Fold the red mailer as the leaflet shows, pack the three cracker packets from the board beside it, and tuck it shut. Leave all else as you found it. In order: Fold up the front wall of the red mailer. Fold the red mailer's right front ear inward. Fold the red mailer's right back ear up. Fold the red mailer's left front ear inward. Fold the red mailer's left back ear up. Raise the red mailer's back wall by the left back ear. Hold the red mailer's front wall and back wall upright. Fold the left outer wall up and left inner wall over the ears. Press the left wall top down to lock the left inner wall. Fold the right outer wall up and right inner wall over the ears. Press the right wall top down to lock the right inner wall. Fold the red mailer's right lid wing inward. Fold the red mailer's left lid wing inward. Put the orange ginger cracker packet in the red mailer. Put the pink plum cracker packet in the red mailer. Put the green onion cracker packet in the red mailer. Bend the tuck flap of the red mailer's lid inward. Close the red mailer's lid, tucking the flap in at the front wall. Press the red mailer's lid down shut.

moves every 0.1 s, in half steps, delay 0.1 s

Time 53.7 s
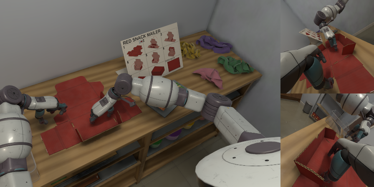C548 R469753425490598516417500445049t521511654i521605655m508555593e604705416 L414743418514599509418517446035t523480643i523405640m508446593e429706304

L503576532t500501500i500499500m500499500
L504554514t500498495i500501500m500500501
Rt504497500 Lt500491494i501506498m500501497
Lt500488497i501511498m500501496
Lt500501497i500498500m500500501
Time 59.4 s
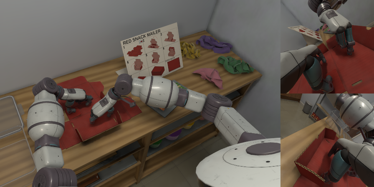C548 R469753424489598515417499445050t520509653i520604655m508554591e605705416 L441756441510599507417512446033t523479638i524406639m508446593e443709322

L459456482i500504497
L454466475498500500500t500498498i500503499
L454488479496500503500i501505500
L462506488493500507500t500498499
L469518493491500509500t500497500i500505500
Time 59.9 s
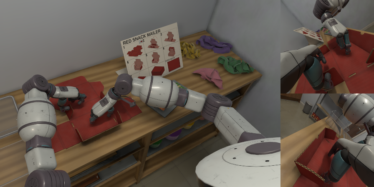C548 R469753424489598515417499445050t520510653i520605655m508554591e605705416 L432748435509599507417511446024t524474633i525412635m508446593e438705318

L469518495492500511500t500495500i500505500
L467518493493500509500i500505500
L469518493493500509500t500496500i500505500
L479514497t500497500i500505500
Lt500497500i500505500
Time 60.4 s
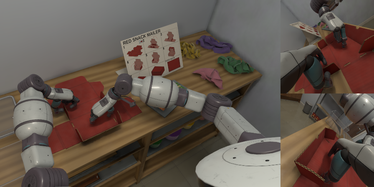C548 R469753424489598515417499445050t520510653i520605655m508554591e605705416 L424751432500600501416501446015t524468633i526420635m508446593e437702319

L496506503t500497500i500505500
Lt500496500i500505500
Lt500496500i500505500
Lt500496500i501505500
Lt500496500i501505500
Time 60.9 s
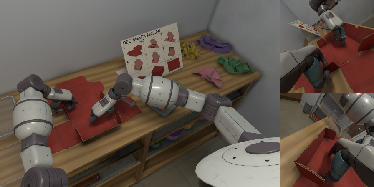C548 R469753424489598515417499445050t520510653i520605655m508554591e604705416 L424751432500600500416500445006t524463633i527427636m508446593e437702319

Lt500496500i501505500
Lt500496500i500505500
Lt500496500i500504500
Lt500495500i500503500
Lt500500499i500501500
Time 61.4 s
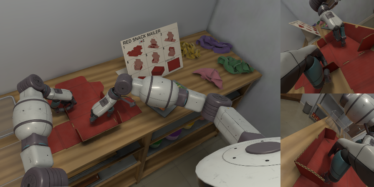C548 R469753424489598515417499445050t520510653i520605655m508554591e604705416 L424751432500600500416500445000t524458633i528434636m508446593e437702319

Lt501496497i501504497m500500499
L500504502t501490495i502510494m500500496
L504500497500500502500t502484492i503515490
L505494491502500502500t502488494i502510494m500500496
L508494485502500502500t501487495i502511494m500500496
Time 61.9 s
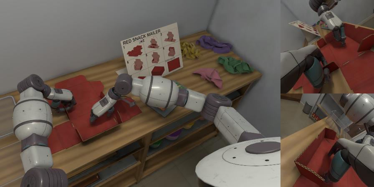C548 R469753424489598515417499445050t520510653i520605655m508554591e604705416 L424750432499600501416500445000t524455632i528437634m508445589e436703317

L511494480502500502500t502486493i502513492m500500496
L514494476502500502500t502484493i502515491m500500496
L518496471504500501500t503484492i503516489m500500496e479520453
L519500469504502501500t503483492i503517489m500500496
L519506469502502502500i504517488m500500496
